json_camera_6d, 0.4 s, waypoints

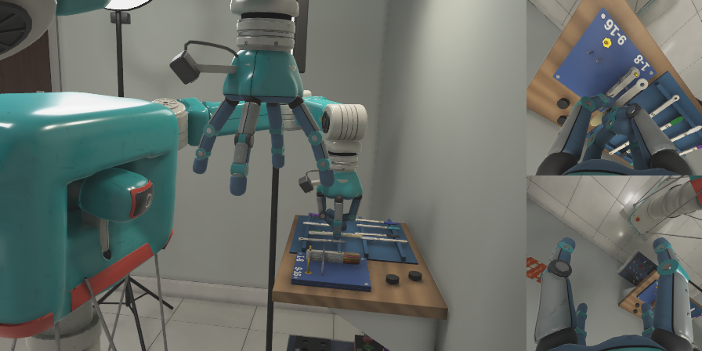R -2 -6 494, -4 98 21, 29 -19 94, 126, tips 0 -73 123, 72 0 123, 0 72 123, -72 0 123. L 143 111 876, -3 98 21, -99 -6 15, 0, tips 0 -12 105, 10 0 122, 0 16 78, -11 0 122. Base. Camera 355, 3 -98 -21
{"right": {"position": [-0.002, -0.006, 0.494], "rotation": [-0.956, -0.095, 0.279, 0.292, -0.192, 0.937], "gripper": 0.126, "thumb": [0.000, -0.073, 0.123], "index": [0.072, 0.000, 0.123], "middle": [0.000, 0.072, 0.123], "ring": [-0.072, 0.000, 0.123]}, "left": {"position": [0.143, 0.111, 0.876], "rotation": [-0.159, 0.203, -0.966, -0.987, -0.060, 0.149], "gripper": 0.000, "thumb": [0.000, -0.012, 0.105], "index": [0.010, 0.000, 0.122], "middle": [0.000, 0.016, 0.078], "ring": [-0.011, 0.000, 0.122]}, "base": [0.000, 0.000, 0.000]}

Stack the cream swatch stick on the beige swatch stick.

{"right": {"position": [-0.003, -0.006, 0.494], "rotation": [-0.956, -0.095, 0.279, 0.292, -0.192, 0.937], "gripper": 0.126, "thumb": [0.000, -0.073, 0.123], "index": [0.072, 0.000, 0.123], "middle": [0.000, 0.072, 0.123], "ring": [-0.072, 0.000, 0.123]}, "left": {"position": [0.141, 0.129, 0.878], "rotation": [-0.158, 0.203, -0.966, -0.987, -0.060, 0.148], "gripper": 0.000, "thumb": [0.000, -0.014, 0.103], "index": [0.006, 0.000, 0.120], "middle": [0.000, 0.017, 0.080], "ring": [-0.006, 0.000, 0.120]}, "base": [0.000, 0.000, 0.000]}
